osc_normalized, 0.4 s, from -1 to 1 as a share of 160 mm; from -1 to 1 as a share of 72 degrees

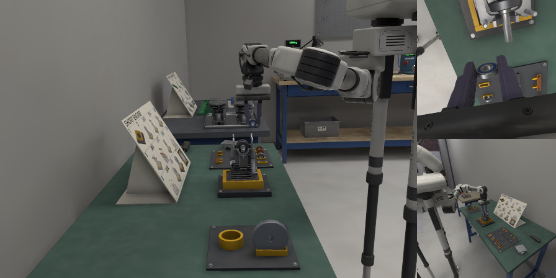R 577 -49 1035, 1 -1 -100, 100 0 1, 27. Base. Camera 666 1247 1290, 5 -97 -23, -100 -4 -4

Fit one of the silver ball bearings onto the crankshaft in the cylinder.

[0.150, 0.555, 0.037, 0.000, 0.000, 0.000, 1.00, 0.000, 0.000, 0.000]
